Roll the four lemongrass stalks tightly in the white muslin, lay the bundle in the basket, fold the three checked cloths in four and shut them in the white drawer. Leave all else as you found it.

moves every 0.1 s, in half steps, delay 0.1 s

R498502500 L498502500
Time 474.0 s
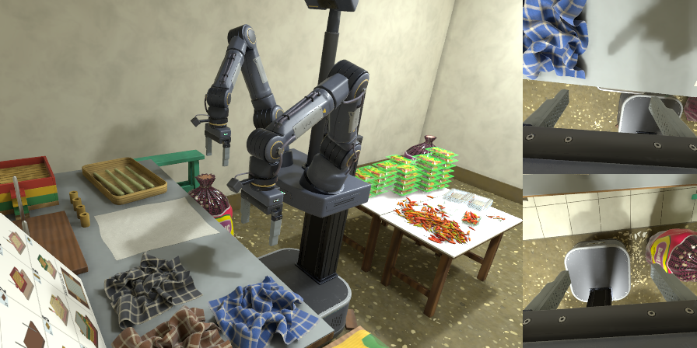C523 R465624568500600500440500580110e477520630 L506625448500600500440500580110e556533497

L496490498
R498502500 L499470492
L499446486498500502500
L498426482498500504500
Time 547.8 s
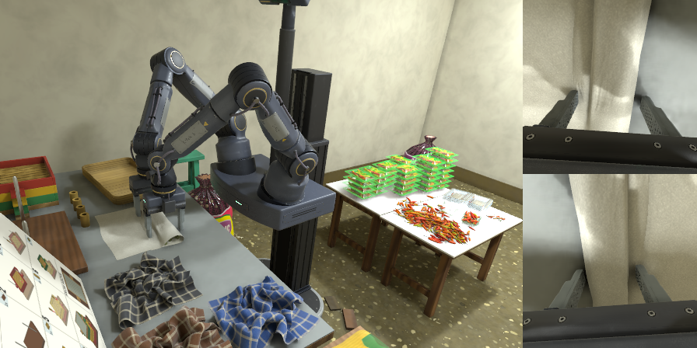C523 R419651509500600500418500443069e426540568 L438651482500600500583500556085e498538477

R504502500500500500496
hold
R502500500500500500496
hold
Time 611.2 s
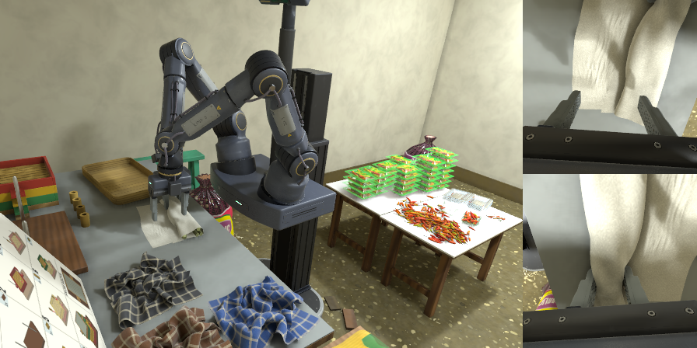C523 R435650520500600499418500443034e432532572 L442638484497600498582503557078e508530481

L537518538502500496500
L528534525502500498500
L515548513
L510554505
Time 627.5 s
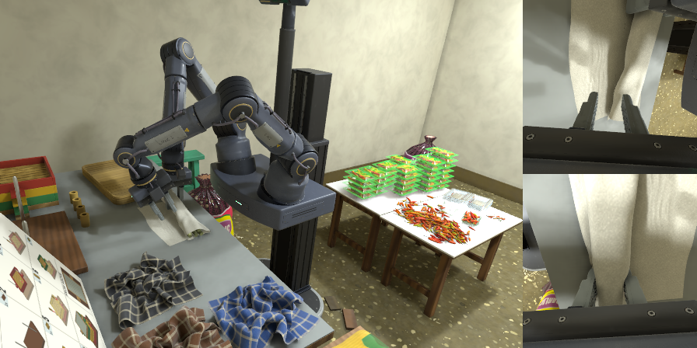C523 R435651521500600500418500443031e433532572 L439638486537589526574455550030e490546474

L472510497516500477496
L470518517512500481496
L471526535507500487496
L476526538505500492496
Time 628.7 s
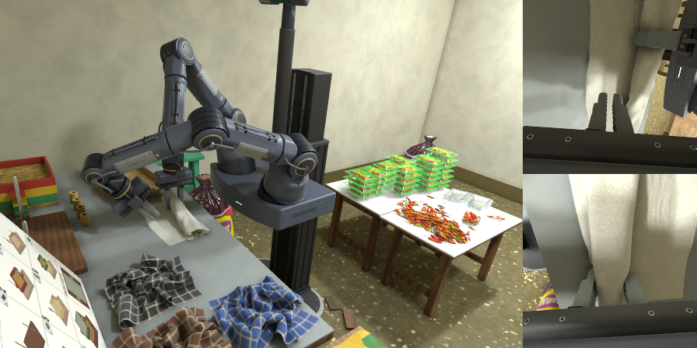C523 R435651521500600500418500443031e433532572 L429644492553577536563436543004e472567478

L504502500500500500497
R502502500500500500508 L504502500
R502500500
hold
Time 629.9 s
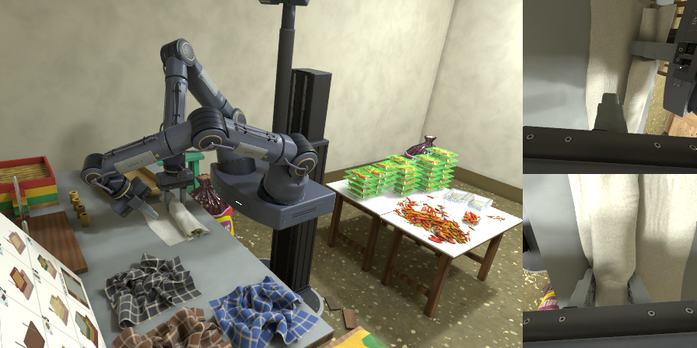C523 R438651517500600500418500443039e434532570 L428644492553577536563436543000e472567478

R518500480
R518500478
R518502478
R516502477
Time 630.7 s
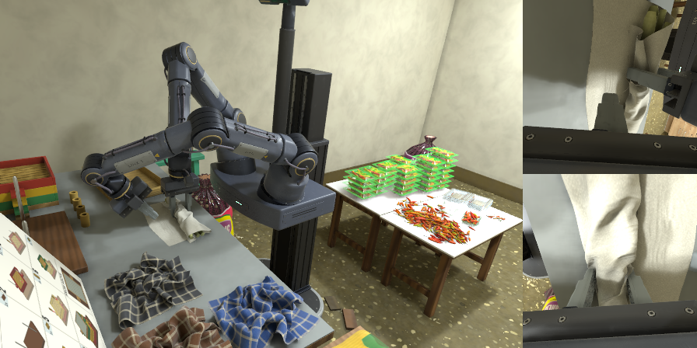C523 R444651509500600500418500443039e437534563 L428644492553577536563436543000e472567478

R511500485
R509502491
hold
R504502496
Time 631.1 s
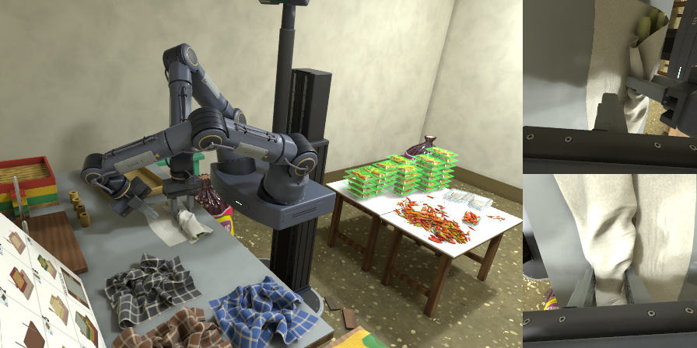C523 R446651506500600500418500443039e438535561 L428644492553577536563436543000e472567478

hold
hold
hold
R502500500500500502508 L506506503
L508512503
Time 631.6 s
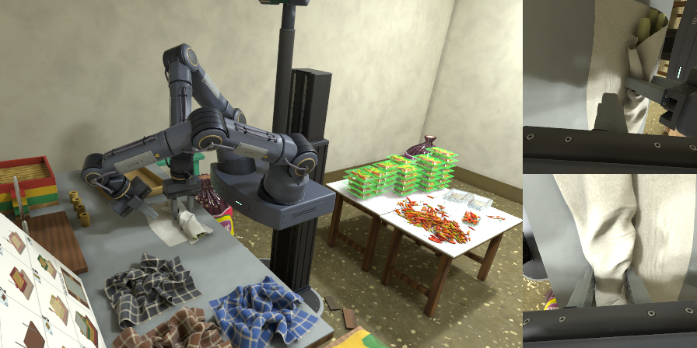C523 R446651506500600500418500443039e438535560 L428644492553577536563436543000e472567478

L512518505
L512522505
L510524505
L508524503
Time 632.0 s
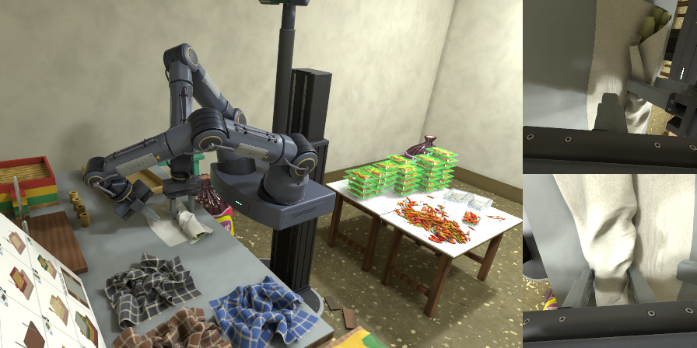C523 R445650506500600500418499443047e438535560 L430647493553576536563436543000e472568477

L506520503
L504512500
L504508500
hold
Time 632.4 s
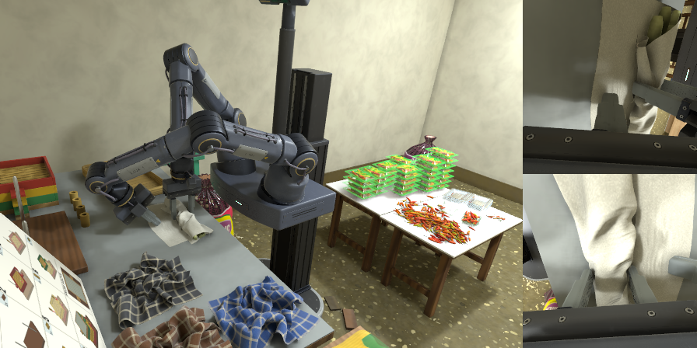C523 R446650506500600499418499443047e438535560 L430650493553576536563435543000e471569477

hold
R504502500 L502508498498500502500
L498508496498500504500
R506500503 L495508493495500508500
R506500503 L493508491495500508500
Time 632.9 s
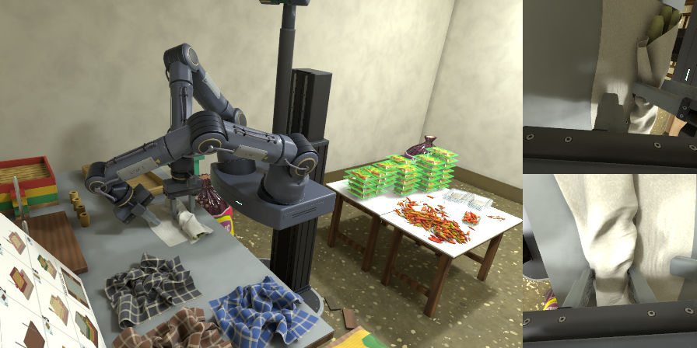C523 R446651506500600500418499443047e438535560 L430650493553577536563436543000e471569477

R506500503 L491508491495500508500
R506502503 L489508491495500508500
R508502503 L489508491495500510500
L491508489493500509500
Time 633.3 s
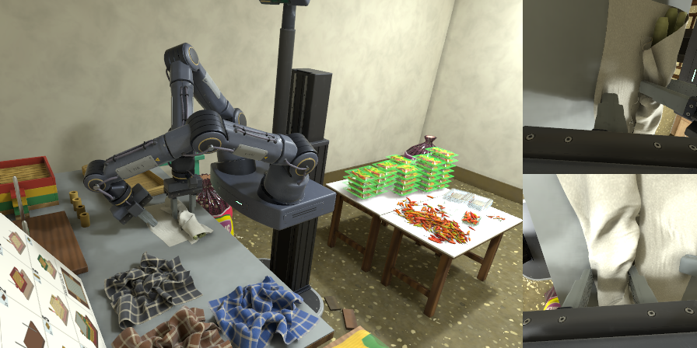C523 R446650507500600499418499443047e439535561 L427650491550580534566439545000e471569478

R506502503 L491508489493498509500
R506502503 L489508489493498509500
R508502503 L489508489495500508500
R508502503 L491508489495500508500
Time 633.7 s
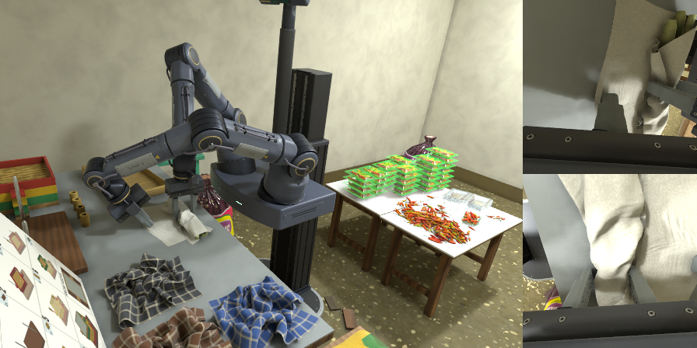C523 R447650507500600499417499444047e439535561 L425650489546583531569444547000e471568478

R506502503 L491508489495500508500
R506502503 L491508489495500510500
R506502503 L491508489495500510500
R506502503 L491508489493500507500
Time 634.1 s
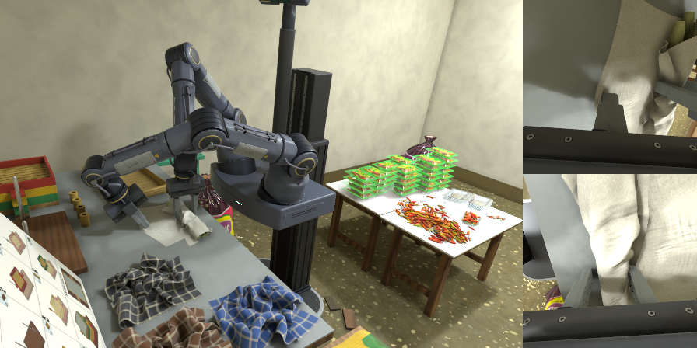C523 R448650508500600499417499444047e440534561 L422650488542586529571448548000e471567478

R506502503 L493508491495500506500
L497506494495500506500
hold
L502506496
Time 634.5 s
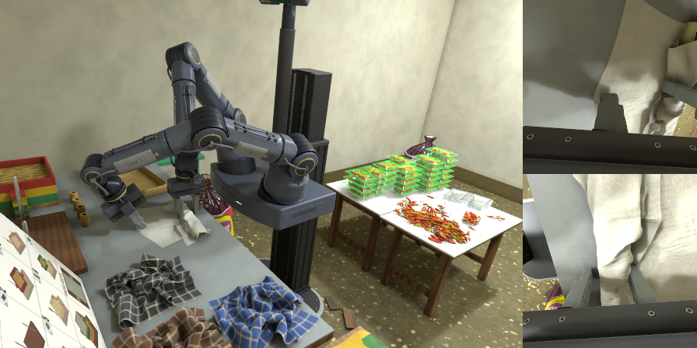C523 R448651508500600499418499443047e440534561 L420650486540588527573452549000e471567479

hold
hold
hold
R502482500502500500513 L504488496498500502534
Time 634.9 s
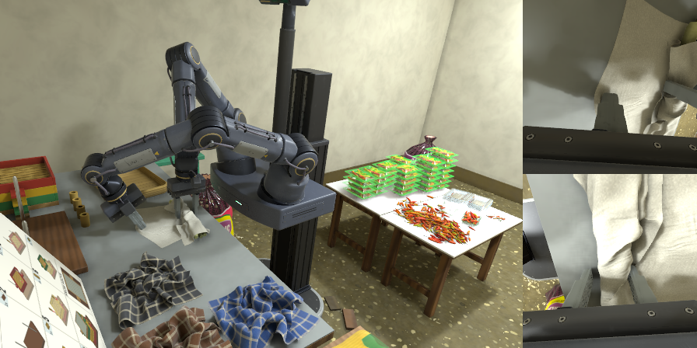C523 R448650508500600499418499443047e440534561 L420650486539588527573453550000e471567479

R500460500 L509466493497500506500
R494440501 L523446488493500511500
R487434507 L540442482488500517500
R472440520 L557448475486500523500
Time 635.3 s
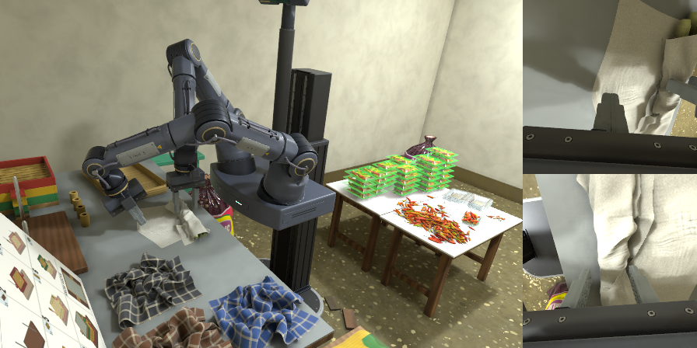C523 R448643508500600500418500443058e440531565 L422644485536590524575457551006e475560478

R457456534 L567458470483500527500
R446468545 L573462469481500526500
R441472547 L573464471481500526500
R441474547 L571464472483500527500
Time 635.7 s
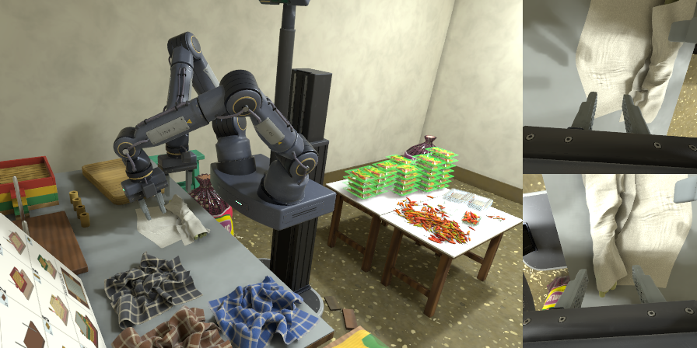C523 R439633514500600500418500443060e438527577 L434635479519597513581477555034e495540476

R446476543500500500500 L565466474484500525500
R459482532 L550474479488500517500
R474488522 L534484485493500511500
R489496509 L519494492495500506500
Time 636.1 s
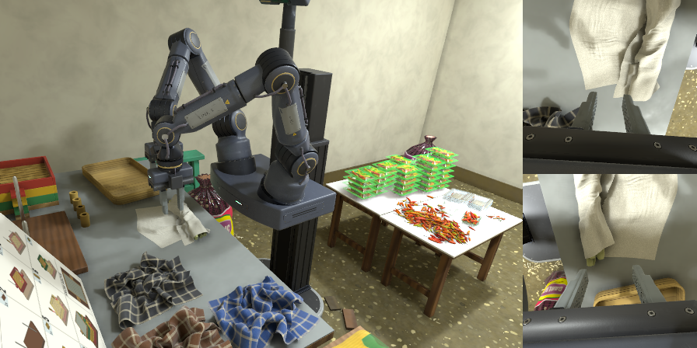C523 R427627523500600500418500443060e436524589 L447627474502600502583497556034e515528480

hold
hold
hold
hold
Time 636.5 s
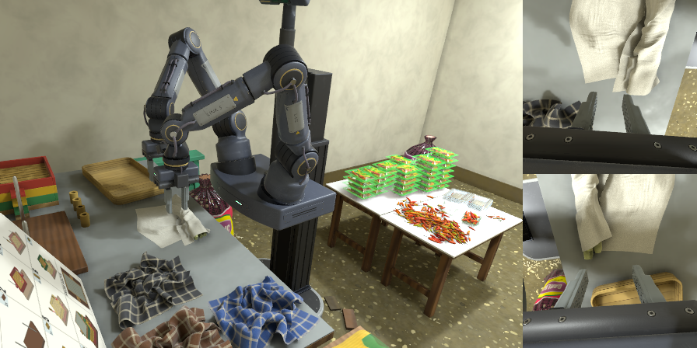C523 R425627525500600500418500443060e436524590 L449626473500600500583500556034e518527481

R498508496500500500496 L500508500500500500496
R491514493 L496516498
R483522488 L492524495
R481526484 L491528493
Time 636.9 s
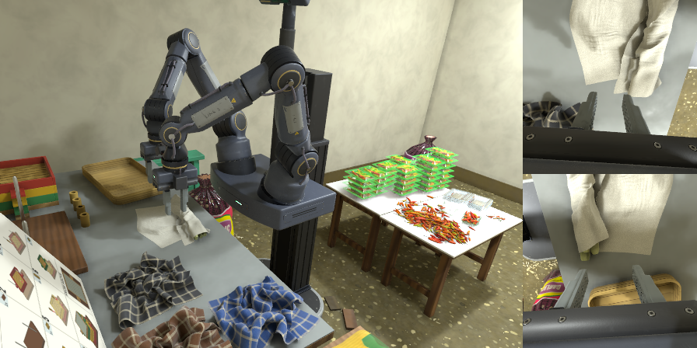C523 R424628524500600500417500444059e435525589 L448628473500600500583500556034e517527480

R480530482500500500496 L489532493
R480530482 L489532493500500500496
R479528484500500502496 L489530493
R480528482 L489530493500500502496
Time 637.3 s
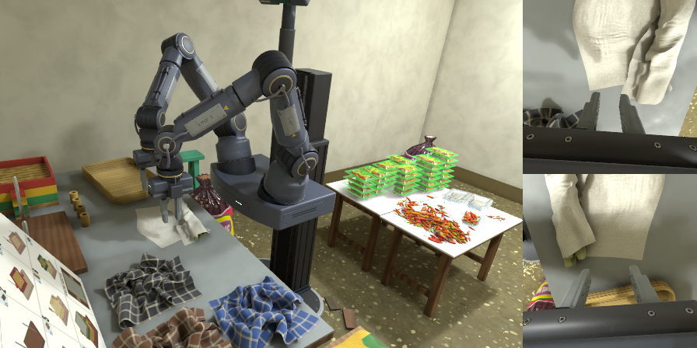C523 R419634520500600500418500443048e431528584 L445635471501600500583500556026e512530478

R480528482500500500496 L489532493
R478528482 L490532495500500500496
R477530484500500500496 L490532495
R481530486 L490530495500500500496
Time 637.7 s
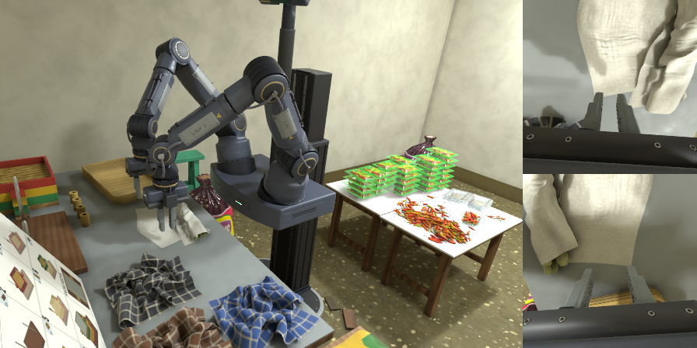C523 R414640516500600500418501443040e428533579 L442641470500600500583500556018e507534476

R485532487500500502496 L494532495
R491534489 L498532496500500502496
R496536496500500500496 L502534498
R500534498 L502530500500500500497
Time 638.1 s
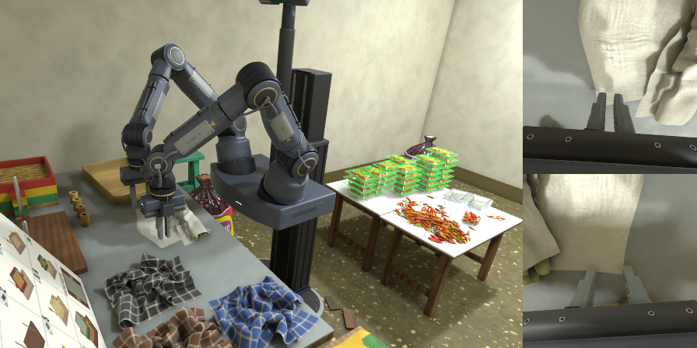C523 R411647514500600500418500443032e425537574 L440647469500600500583500556010e503537474

R502528500500500500496 L502524500
R504520500 L502516500500500500497
R504510500500500502496
L504504500
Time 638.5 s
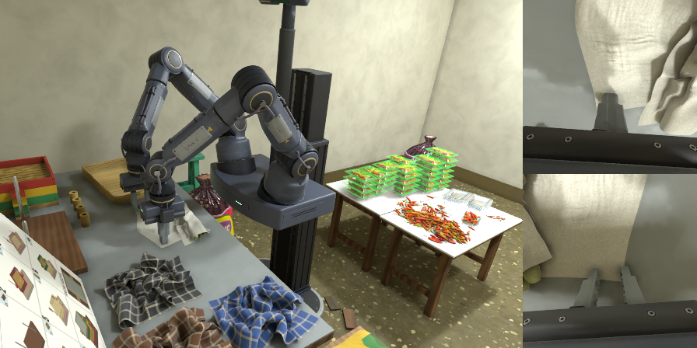C523 R410651514500600500418500443025e423540571 L440651469500600500583500556000e501539473

R504506500500500500496
hold
R504506500500502500496
hold
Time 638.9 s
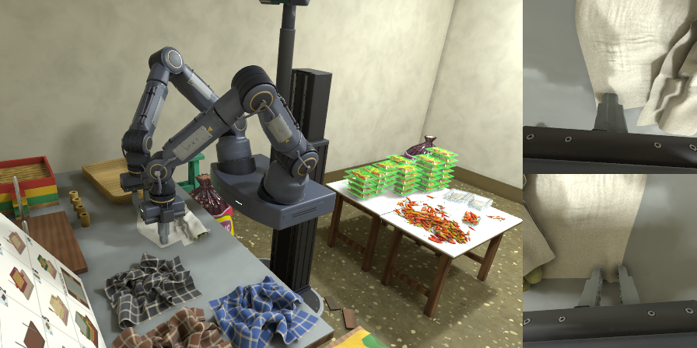C523 R410651514500600500418500443021e423539571 L440651469500600500583500556000e500539473

R504506502500500500496
hold
R502506500500500500496
R498506498 L500504496
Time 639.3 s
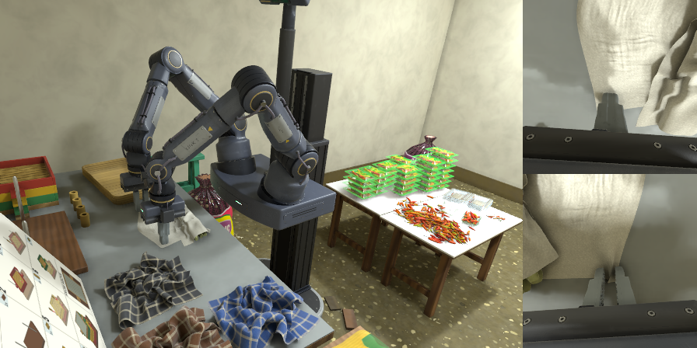C523 R410651514500600500418500443010e423539571 L440651469500600500583500556000e500539473

R492506495500500500497 L495504493
R485506491 L489504489
R479506488500500500497 L483504484
R477506488 L482504482
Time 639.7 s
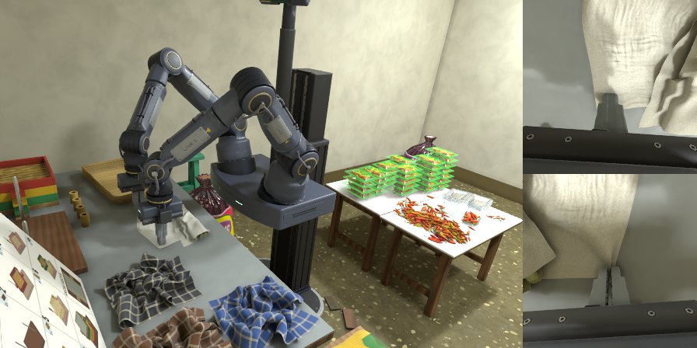C523 R408651512500600500418500443002e422540571 L438651468500600500583500556000e500540473

R475506486 L482504482
R477506486 L481504484
R477506486 L481504484
R477506488500500500505 L481504484
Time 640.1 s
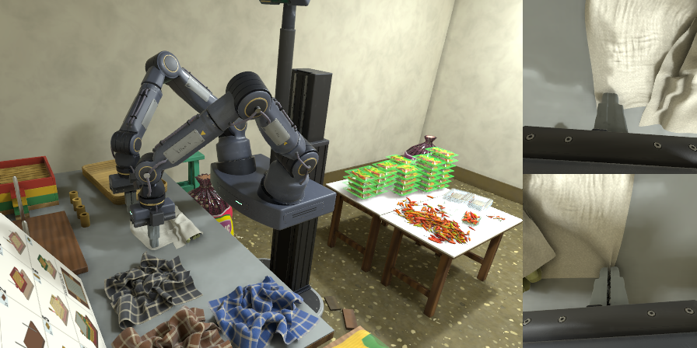C523 R403651509500600500418500443002e421543570 L434651464500600500583500556000e497543472

R477506488 L480504482
R477506486 L481504484
R477506486 L481504484
R477506486 L481504484
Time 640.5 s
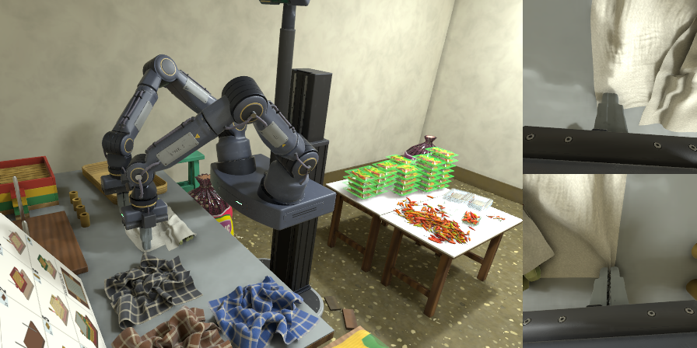C523 R398651507501600500418500443002e419546568 L430651461500600500583500556000e495545471

R477506486 L482504482
R477506488 L482504482
R477506488 L481504484
R477506488 L481504484
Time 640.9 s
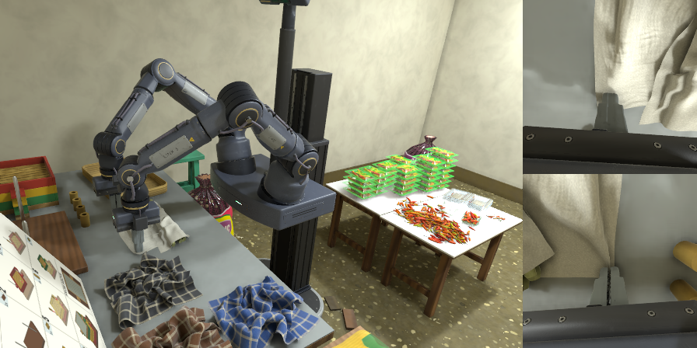C523 R393651504501600500418500443002e417549567 L425651458500600500583500556000e492549470

R477506488 L482504482
R477506488 L484504482
R479506488 L485504485
R485506491 L489504489
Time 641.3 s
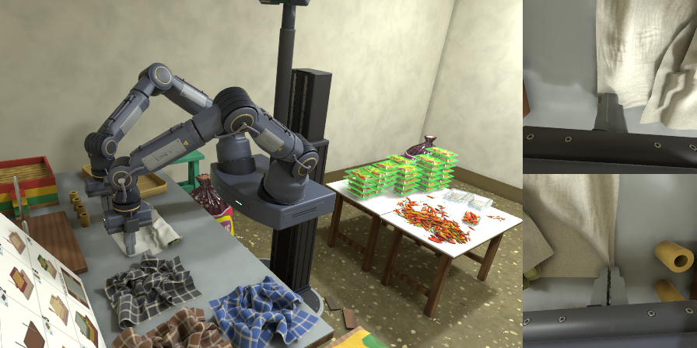C523 R388651501501600500418500443002e416552565 L421651455500600500583500556000e490552469

R488506495 L493504491
hold
hold
L504504498
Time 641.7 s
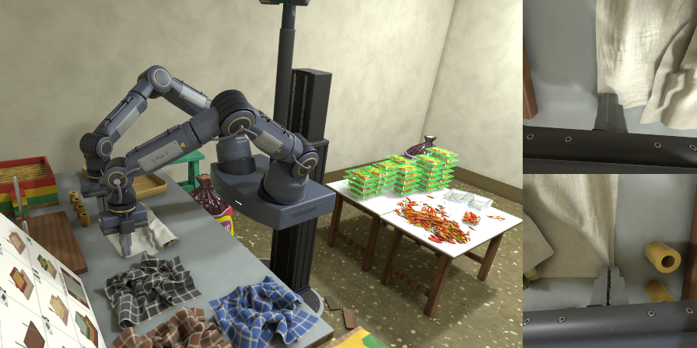C523 R386651500501600500418500443002e415554564 L419651453500600500583500556000e488554469

hold
R502504502502500502532 L504502498500500500534
R502488502 L504492498
R504470502 L504478498
R516450501 L506460505
R532444505 L509448509
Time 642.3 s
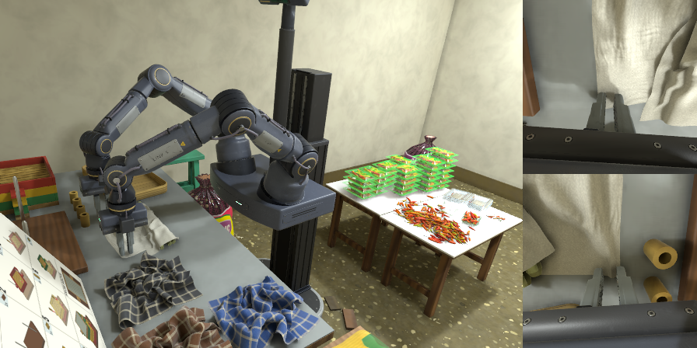C523 R385649500500600500417500444025e416553564 L419649453500600500583500556018e489553469

R550452507 L517450516
R565466510 L526460522
R577472509 L531466529
R577474511 L535470533
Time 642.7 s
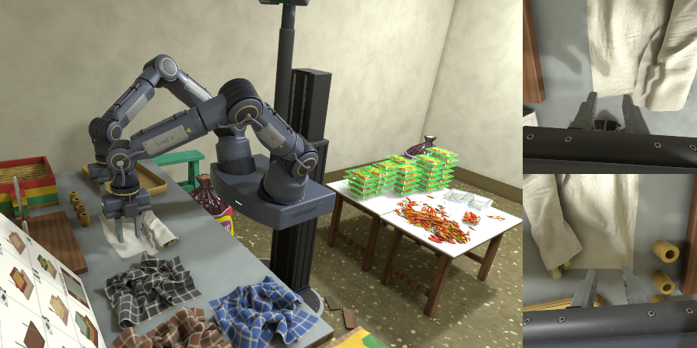C523 R394639501500600500418500443034e421544568 L422640456500600500583500556034e494546472

R562480508 L529478529
R540488506 L520486518
R522496502 L511494509
R510500501
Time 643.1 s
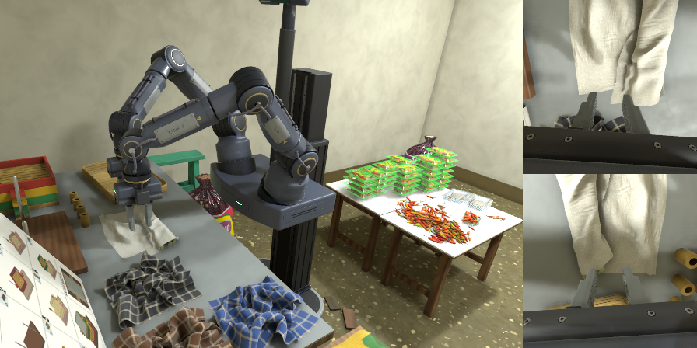C523 R406634503499600500418500443034e426538571 L427634461500600500583500556034e499540474

hold
hold
L508510497502500500496
L513518493
L519526490502500498500
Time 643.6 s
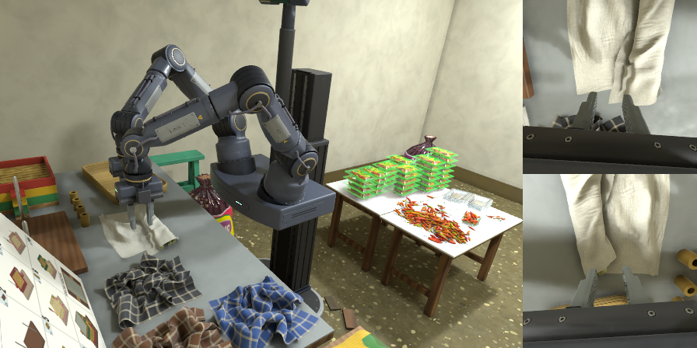C523 R407634503500600500418500443034e426538571 L428634462500600500583500556034e499539474

L521530488502500496500
L523534486502500496496
L521534488502500496500
L517534492502500496496
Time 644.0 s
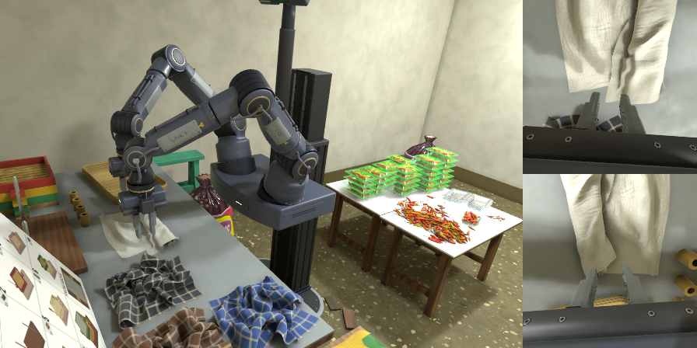C523 R407634503500600500418500443034e426538571 L431640459503600502583497556027e499542471

L515538493
L509538495
L504534498
L502526498
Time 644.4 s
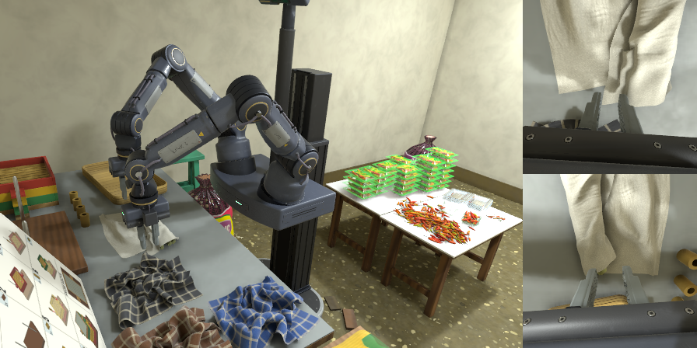C523 R407634503500600500418500443034e426538571 L434648458504600503583495556023e498545469

L504518500
L504510500
hold
L504506500
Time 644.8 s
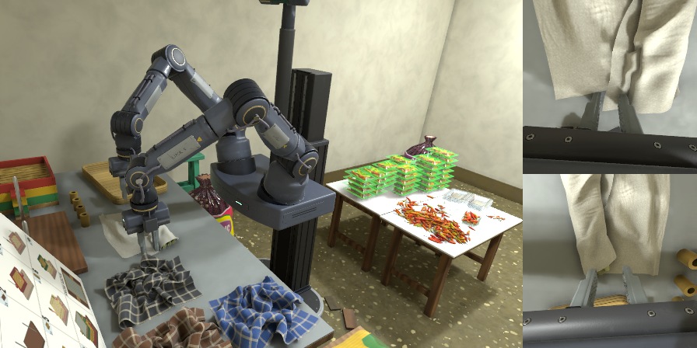C523 R407634503500600500418500443034e426538571 L434651458504600503583495556023e496546469

hold
L504506500500500500494
hold
L504506500500500500494
hold
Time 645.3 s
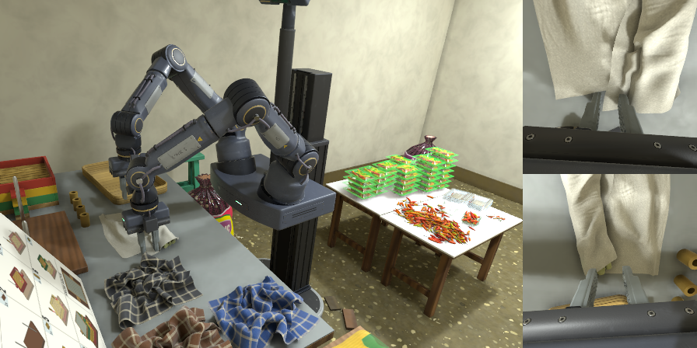C523 R407634503500600500418500443034e426538571 L433651458504600503583496556022e497546469

L506504501500500498494
hold
L506504503502500498496
hold
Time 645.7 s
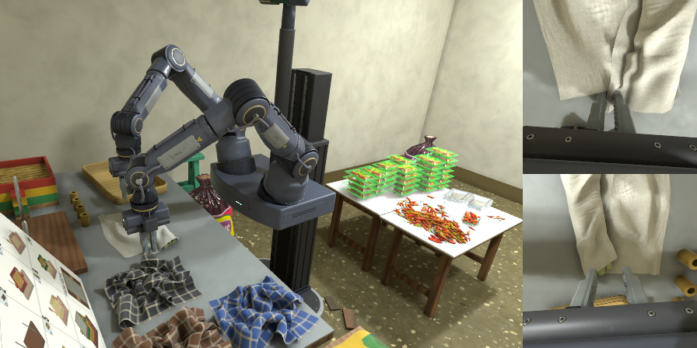C523 R407634503500600500418500443034e426538571 L434651458504600503583495556005e496546469

L504504500500500500497
hold
hold
hold
L506498503
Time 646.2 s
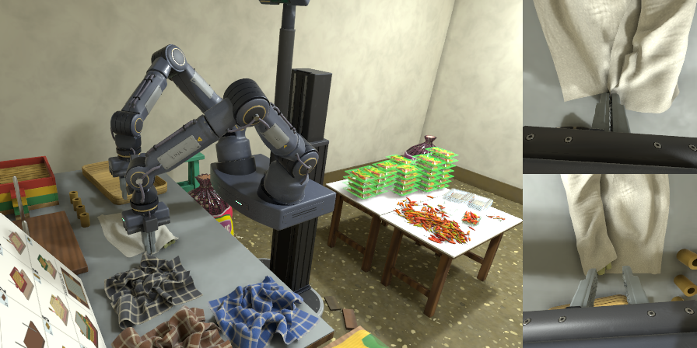C523 R407634503500600500418500443034e426538571 L434651458504600503583495556002e497546469

L508490505500500500504
L509478507
L511470507
L513466509
